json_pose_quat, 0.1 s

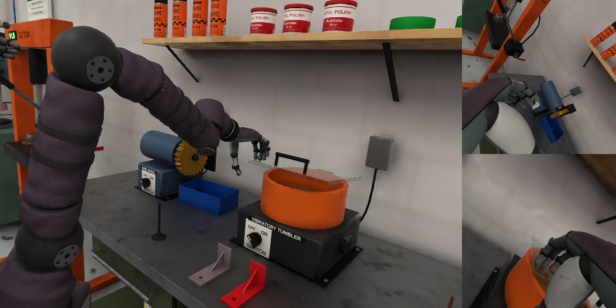R 442 -616 284, 28 -31 -91, 61 -67 41, 75, tips 15 -3 140, 21 87 141, 4 87 141, -13 88 136, -27 90 121. L 373 26 603, 27 -92 -29, -87 -36 34, 114, tips 15 24 137, 21 -109 141, 4 -109 141, -13 -110 136, -28 -111 118. Camera -522 -483 547, 97 -8 -24, -6 -100 7
{"right": {"position": [0.442, -0.616, 0.284], "rotation": [0.198, 0.912, 0.352, 0.075], "gripper": 0.075, "thumb": [0.015, -0.003, 0.140], "index": [0.021, 0.087, 0.141], "middle": [0.004, 0.087, 0.141], "ring": [-0.013, 0.088, 0.136], "little": [-0.027, 0.090, 0.121]}, "left": {"position": [0.373, 0.026, 0.603], "rotation": [0.438, 0.718, -0.358, 0.405], "gripper": 0.114, "thumb": [0.015, 0.024, 0.137], "index": [0.021, -0.109, 0.141], "middle": [0.004, -0.109, 0.141], "ring": [-0.013, -0.110, 0.136], "little": [-0.028, -0.111, 0.118]}}

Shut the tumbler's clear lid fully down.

{"right": {"position": [0.439, -0.613, 0.254], "rotation": [0.182, 0.915, 0.353, 0.071], "gripper": 0.074, "middle": [0.004, 0.086, 0.141], "little": [-0.027, 0.090, 0.120]}}
